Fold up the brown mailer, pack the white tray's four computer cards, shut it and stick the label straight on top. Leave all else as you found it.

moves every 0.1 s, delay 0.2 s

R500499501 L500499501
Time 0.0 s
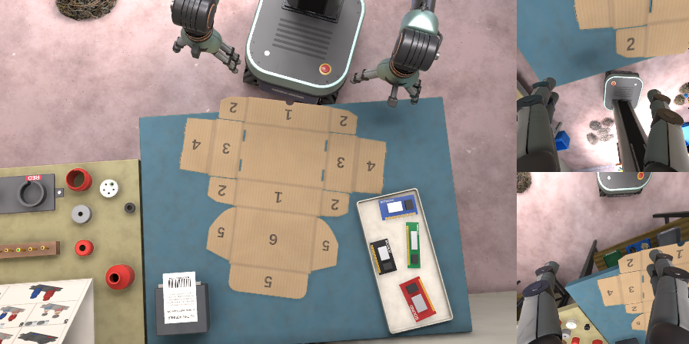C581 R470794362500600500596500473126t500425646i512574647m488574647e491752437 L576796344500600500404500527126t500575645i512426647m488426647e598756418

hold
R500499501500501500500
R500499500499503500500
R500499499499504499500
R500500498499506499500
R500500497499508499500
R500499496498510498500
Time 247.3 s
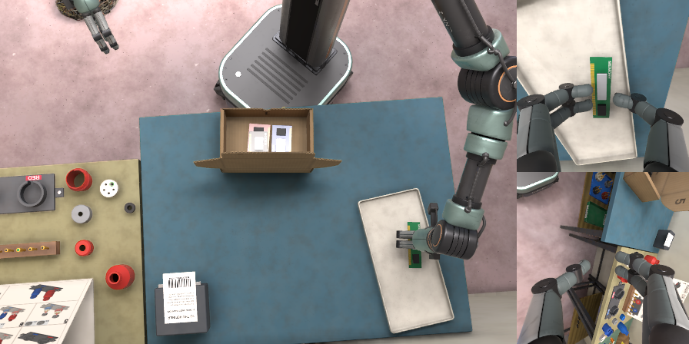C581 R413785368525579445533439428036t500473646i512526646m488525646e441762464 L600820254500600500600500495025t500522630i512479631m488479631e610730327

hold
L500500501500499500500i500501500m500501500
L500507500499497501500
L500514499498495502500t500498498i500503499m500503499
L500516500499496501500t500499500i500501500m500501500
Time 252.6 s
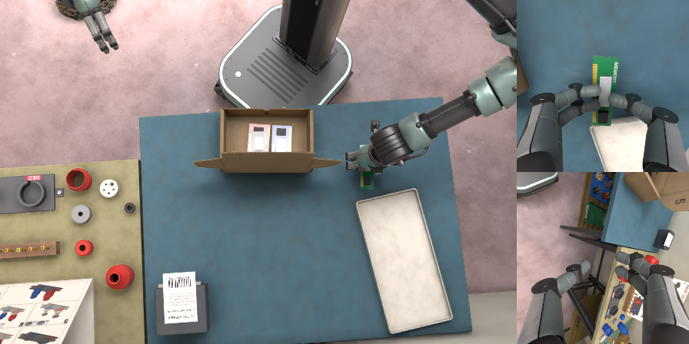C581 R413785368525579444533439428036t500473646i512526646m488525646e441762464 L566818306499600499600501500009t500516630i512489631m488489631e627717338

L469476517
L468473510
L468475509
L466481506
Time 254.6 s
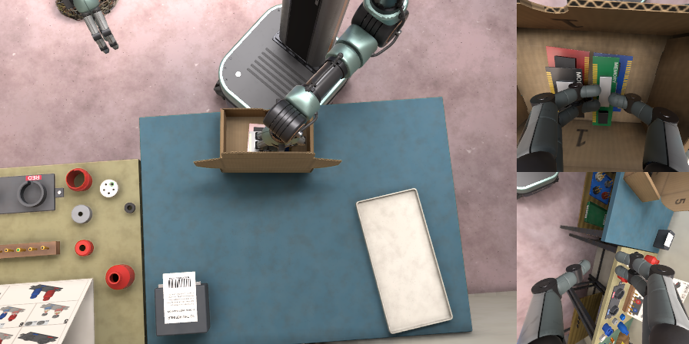C581 R413785368525579444533439428036t500473646i512526646m488525646e441762464 L514823315498600500600502500009t500516630i512489631m488489631e568768375

L502499501
L503499501
L504499500
L504500500
L502501500
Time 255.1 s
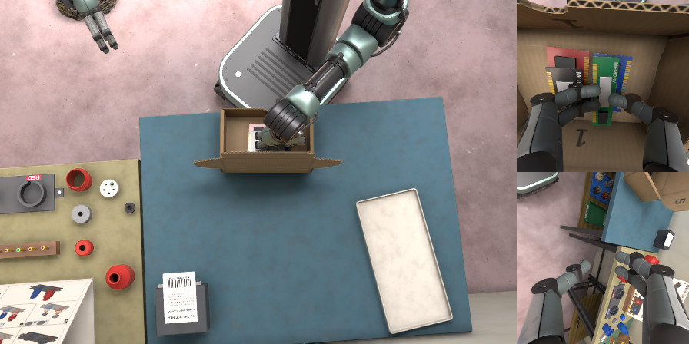C581 R413785368525579444533439428036t500473646i512526646m488525646e441762464 L514823315498600500600502500009t500516630i512489631m488489631e569768375

hold
L501501501
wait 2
Lt500498499i500502499m500502499
Lt500500501i500501500m500501500
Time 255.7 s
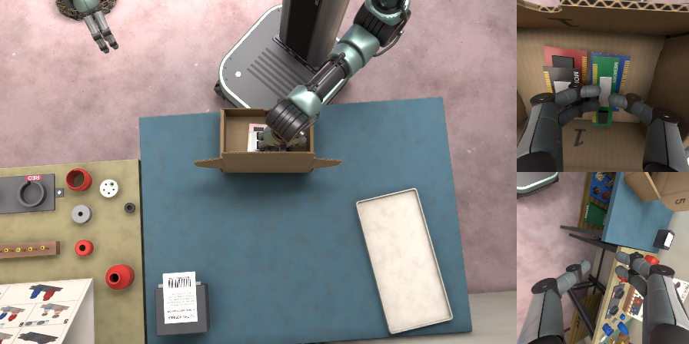C581 R413785368525579444533439428036t500473646i512526646m488525646e441762464 L515823315498600499600502500009t500516630i512489631m488489631e569768375

Lt500502500i500498500m500498500
Lt500503500i500497500m500497500
Lt500505500i500495500m500495500
Lt500505500i500492500m500492500
Lt500502500
Li500496500
hold
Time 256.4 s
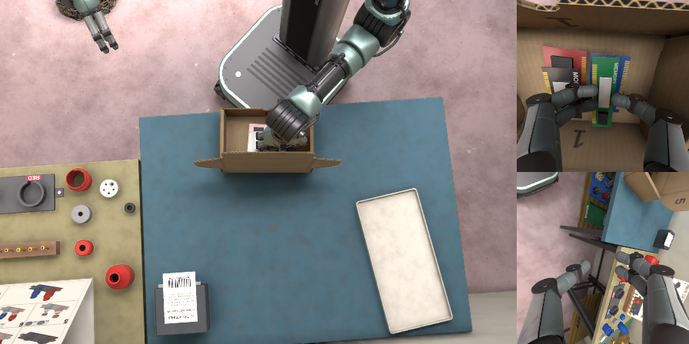C581 R413785368525579444533439428036t500473646i512526646m488525646e441762464 L515823315498600500600502500022t500521630i512482631m488482631e569768375

hold
L501500500
hold
hold
hold
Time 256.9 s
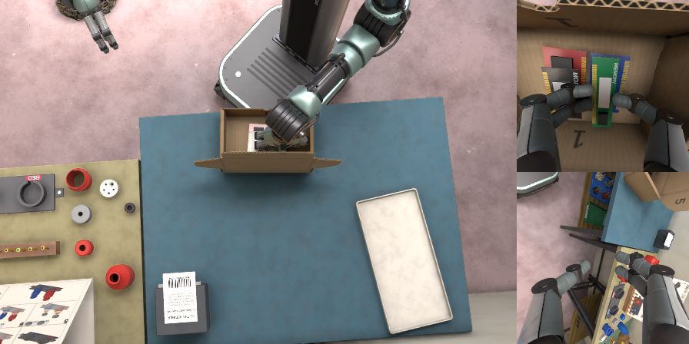C581 R413785368525579444533439428036t500473646i512526646m488525646e441762464 L515823315498600500600502500023t500521630i512481631m488480631e569768375

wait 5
L502500500
hold
hold
L501499501
L501498501
L501490501
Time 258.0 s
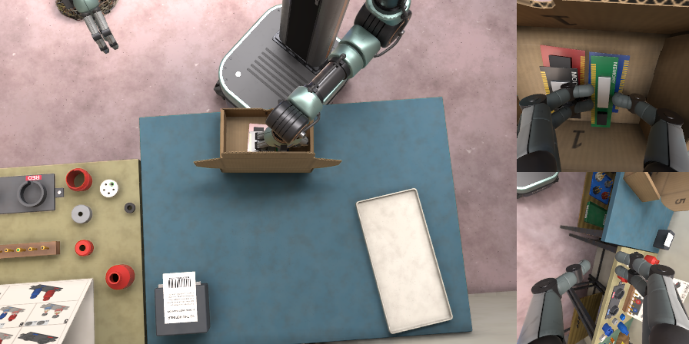C581 R413785368525579444533439428036t500473646i512526646m488525646e441762464 L515824315498600500600502500023t500521630i512481631m488480631e569768375

L501480502499500501500
L501469503498500502500
L501462504497500503500
L501459504496500503500
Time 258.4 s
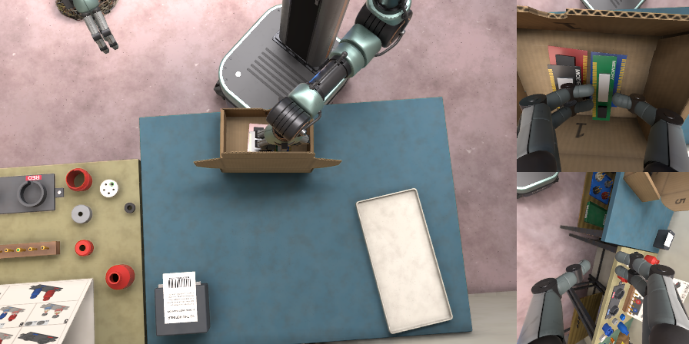C581 R413785368525579444533439428036t500473646i512526646m488525646e441762464 L515816315496600498600504500023t500521630i512481631m488480631e570768375

L501461504496500503500
L501476503498500502500
L501491501
hold
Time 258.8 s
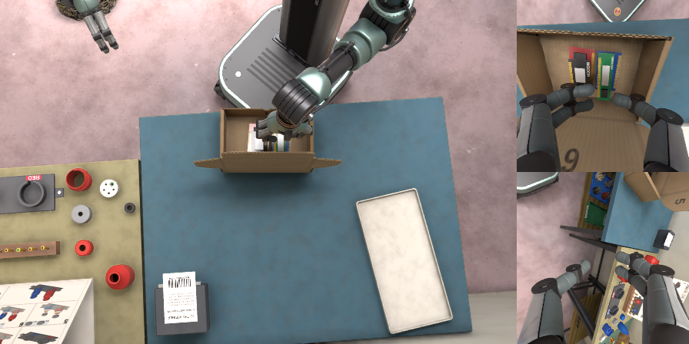C581 R413785368525579444533439428036t500473646i512526646m488525646e441762464 L515802317492599493600508500023t500521630i512481631m488480631e572768376

hold
hold
Lt500510506i500490506m500490506
Lt500537512i500463513m500463513
Lt500565504i500434506m500434506
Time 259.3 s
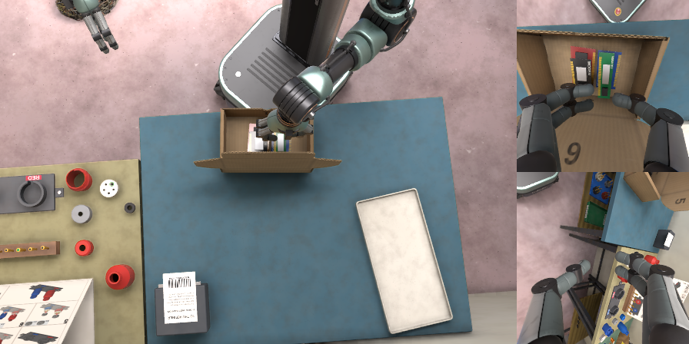C581 R413785368525579444533439428036t500473646i512526646m488525646e441762464 L515802316493600493600508500023t500521630i512481631m488480631e572768375

Lt500567490i500431491m500431491
Lt500545485i500454486m500455486
Lt500521488i500477487m500477487
Lt500508494i500491494
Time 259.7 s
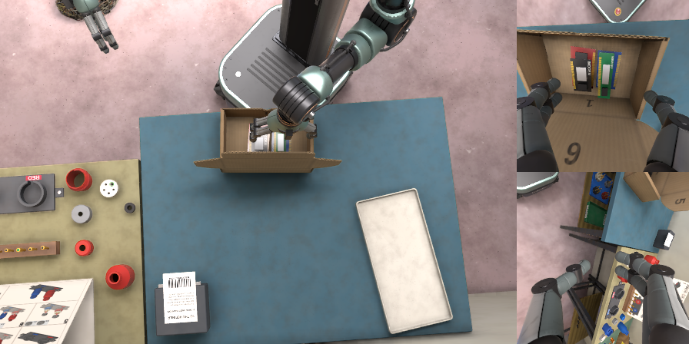C581 R413785368525579444533439428036t500473646i512526646m488525646e441762464 L515802316493600493600507500126t500588635i512413638m488412638e572768375

Lt500504497
Rt500496500i500504500m500504500 Lt500497503i500505503m500504502
Lt500488510i500513508m500513508
Lt500488510i500513508
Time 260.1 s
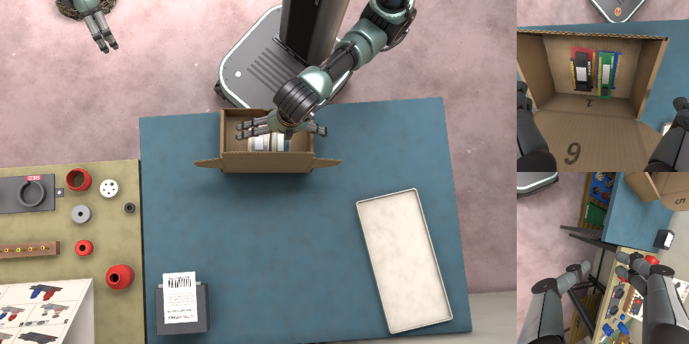C581 R413785368525579444533439428036t500473646i512526646m488526646e441762464 L515802316493600493600508500126t500601626i512398629m488398629e572768375

Lt500488510i500512508m500512508
Lt500489508i500511508m500510507
Lt500488508i500512508m500513509
Lt500487507i500513507m500513508
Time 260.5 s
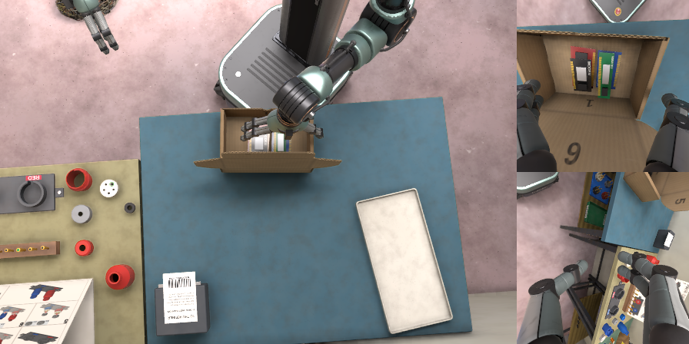C581 R413785368525579444533439428043t500469646i512529646m488529646e441762464 L515802316493600493600508500126t500586639i512415640m488414639e572768375

Lt500489504i500514504m500514505
Lt500491502i500513502m500515502
Li500512500m500512500
Li500512500m500511500
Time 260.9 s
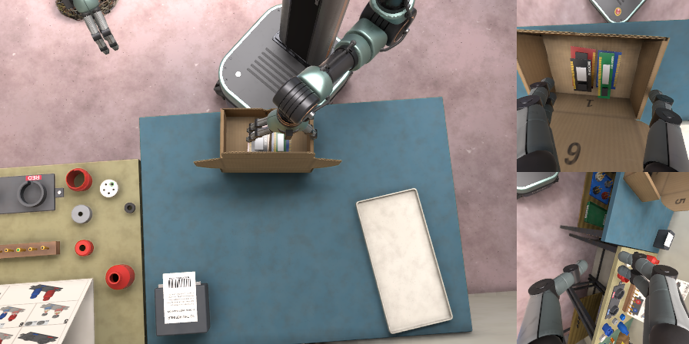C581 R413785368525579444533439428043t500469646i512529646m488529646e441762464 L515802316493600493600508500123t500572646i512432647m488431647e572768375

Lt500497500i500512500m500511500
Lt500490500i500512500m500512500
Lt500489500i500512500m500512500
Lt500490500i500512500m500512500
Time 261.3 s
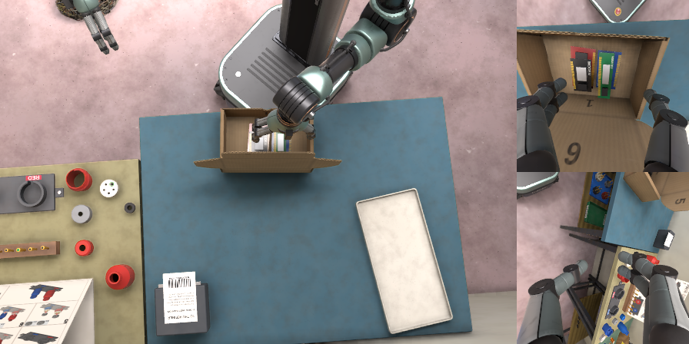C581 R413785368525579444533439428043t500469646i512529646m488529646e441762464 L515802316493600493600508500103t500566646i512446647m488445647e572768375

Lt500491499i500512500m500512500
Lt500491500i500512500m500512500
Lt500491500i500512500m500512500
Lt500490500i500506500m500511500
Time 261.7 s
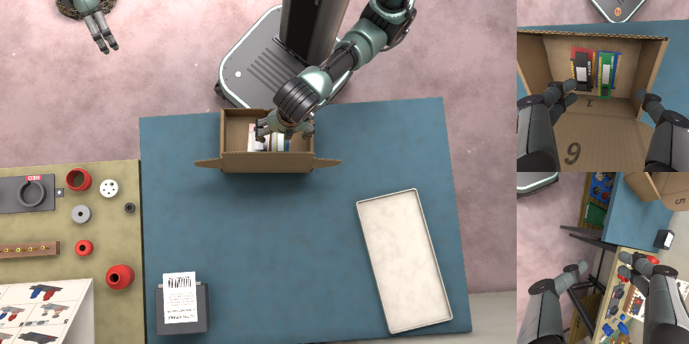C581 R413785368525579444533439428043t500469646i512529646m488529646e441762464 L515802316493600493600508500079t500555646i512459647m488458647e572768375

Lt500490500i500505500m500505500
Lt500490500i500504500m500504500
Lt500489500
Lt500499500i500501500
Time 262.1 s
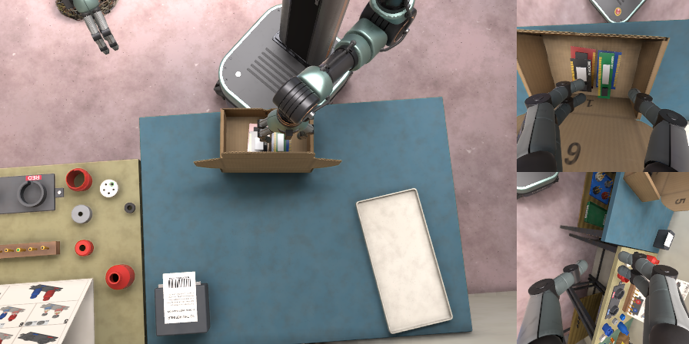C581 R413785368525579444533439428043t500469646i512529646m488529646e441762464 L515802316493600493600508500056t500542646i512468647m488468647e572768375

Lt500496499i500505499m500505499
Lt500496500i500501500m500501500
Lt500495500
Lt500498500
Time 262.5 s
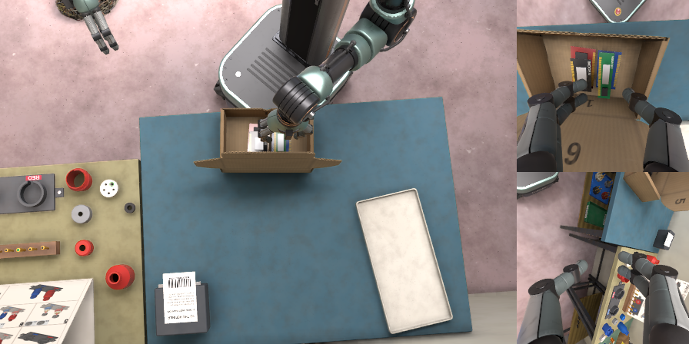C581 R413785368525579444533439428043t500469646i512529646m488529646e441762464 L515802316493600493600508500047t500536645i512472646m488472646e572768375

Lt500495499i500503499m500503499
Lt500498500i500499500m500499500
hold
hold
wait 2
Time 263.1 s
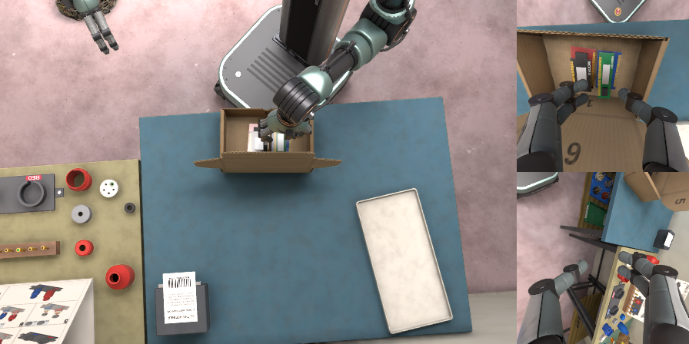C581 R413785368525579444533439428043t500469646i512529646m488529646e441762464 L515802316493600493600508500044t500531646i512470646m488470647e572768375

hold
R502499500
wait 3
B500499503
B499497511
B497494523
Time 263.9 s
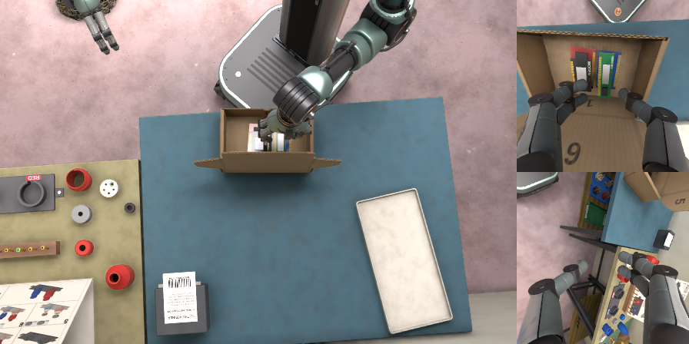C581 R413785368525579444533439428043t500469646i512529646m488529646e441762463 L515802316493600493600508500044t500531646i512470646m488470647e572768375

B495490536
B493486549
B492483560
B492482566
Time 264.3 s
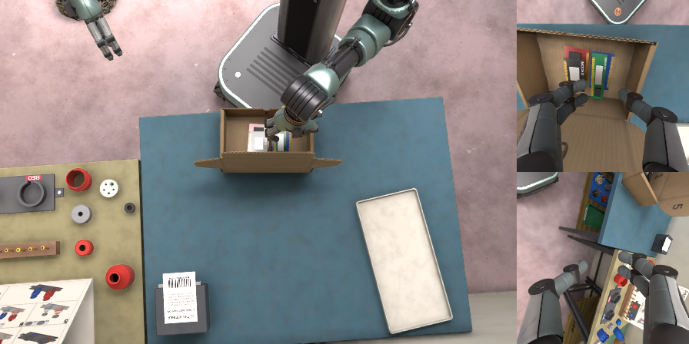C581 R417785362529579447539439431043t500469646i512529646m488529646e436762459 L522802318493600493599508508044t500531646i512470646m488470647e575768384

L500499501 B492480574
B491479577
B490478581
B490477581
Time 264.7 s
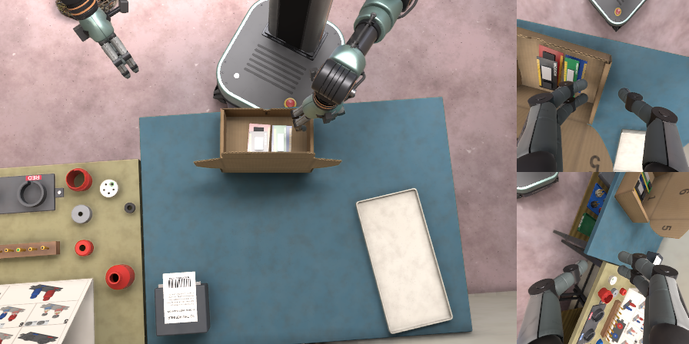C581 R427785350539579453552439440043t500469646i512529646m488529646e427762447 L539802328494599492596508527044t500531646i512470646m488470647e578768402

B491478580
B491479576
B492481570
B493483561
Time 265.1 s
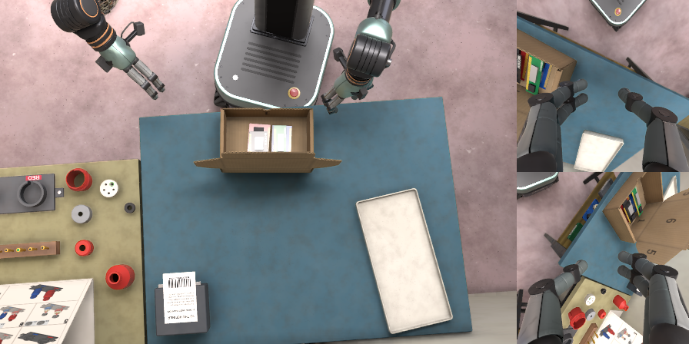C581 R445785337550579465565439455043t500469646i512529646m488529646e420762433 L558802344497599490586508551044t500531646i512470646m488470647e578768423

B494486552
B495489541
B496492529
B498496515
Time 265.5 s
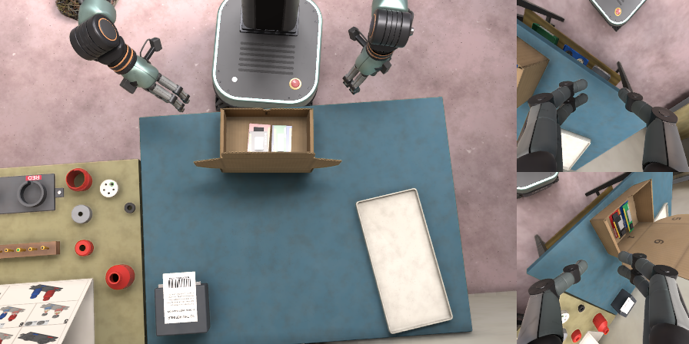C581 R456785331555579473571439466043t500469646i512530646m488529646e418762422 L568802355498600490577508563044t500531646i512470646m488470647e574768437

hold
hold
hold
hold
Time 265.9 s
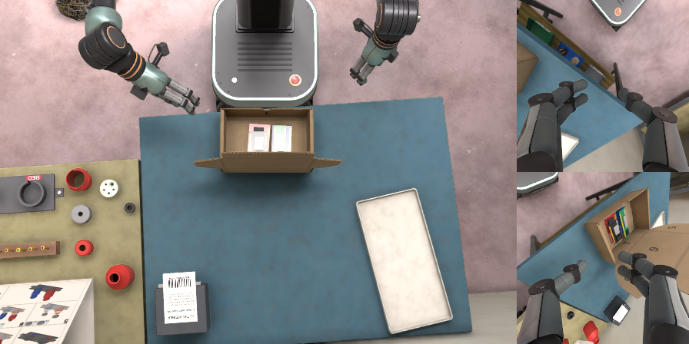C581 R458785330555579474572439468043t500469646i512530646m488529646e417762420 L569802358499599490575508565044t500531646i512470646m488470647e573768439

hold
hold
R501494507495495502500 L496491497496506503500
R502488513489491505500 L492484493492512506500
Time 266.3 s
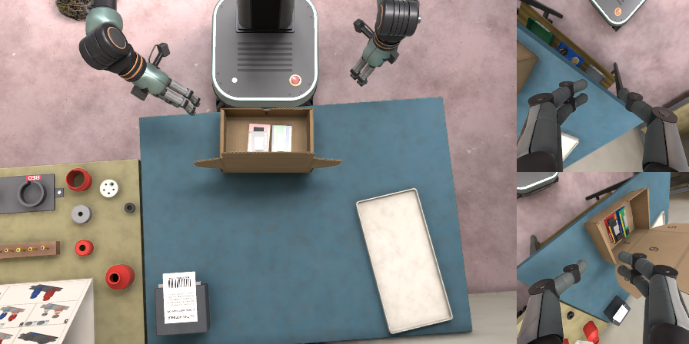C581 R459785330555579474572439467043t500469646i512530646m488529646e417762420 L569802358499600490575508565044t500531646i512470646m488470647e573768439

R502485517486488506500 L490480492489515507500
R502485518486488506500 L490480492489515507500
R502486517487488506500 L490480492489515507500
R502487516487488506500 L489480491490515507500
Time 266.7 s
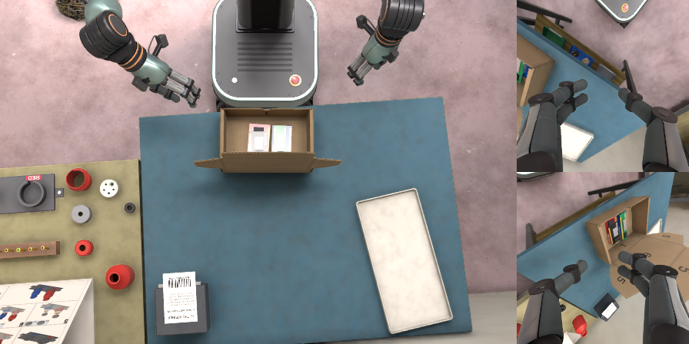C581 R459780336554578469580441489043t500469646i512530646m488529646e412760427 L565795354487597479585522549044t500531646i512470646m488470647e580767440

R501487515487489505500 L490481491490514507500
R501488514488489505500 L490481491490514507500
R501491510492493503500 L490481492489515507500
L489480492489515508500
